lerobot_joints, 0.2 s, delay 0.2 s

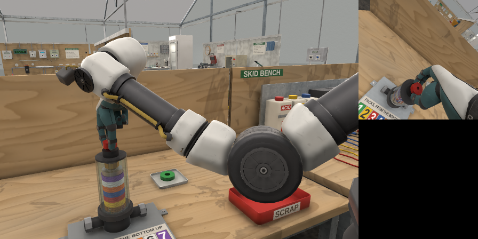R joints 43 -11 77 -31 -90 33, 617 -210 216, 0 0 -100, 81 -59 0, 26, tips 16 26 124, 24 67 125, 6 67 125, -9 40 62, -21 39 56. Torso joints 413. Base. Camera 227 232 413, 41 -88 -24, -91 -41 -1
{"j1.pos": 43.1, "j2.pos": -10.8, "j3.pos": 77.2, "j4.pos": -31.4, "j5.pos": -89.6, "j6.pos": 33.2, "grip.pos": 27, "thumb_x.pos": 16.1, "thumb_y.pos": 26.1, "thumb_z.pos": 124.0, "index_x.pos": 24.3, "index_y.pos": 66.5, "index_z.pos": 125.2, "middle_x.pos": 6.3, "middle_y.pos": 66.6, "middle_z.pos": 124.9, "ring_x.pos": -9.5, "ring_y.pos": 39.9, "ring_z.pos": 62.3, "little_x.pos": -20.6, "little_y.pos": 39.4, "little_z.pos": 55.9, "t1.pos": 412.7, "forward.pos": 0.0, "left.pos": 0.0, "turn_left.pos": 0.0}

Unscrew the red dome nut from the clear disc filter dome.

{"j1.pos": 42.3, "j2.pos": 1.4, "j3.pos": 85.9, "j4.pos": 10.5, "j5.pos": -91.8, "j6.pos": -12.2, "grip.pos": 11, "thumb_x.pos": 15.0, "thumb_y.pos": 38.9, "thumb_z.pos": 120.9, "index_x.pos": 22.2, "index_y.pos": 58.4, "index_z.pos": 123.1, "middle_x.pos": 5.9, "middle_y.pos": 59.6, "middle_z.pos": 123.0, "ring_x.pos": -9.5, "ring_y.pos": 39.9, "ring_z.pos": 59.3, "little_x.pos": -20.7, "little_y.pos": 39.7, "little_z.pos": 53.1, "t1.pos": 412.8, "forward.pos": -0.2, "left.pos": 0.1, "turn_left.pos": 0.0}
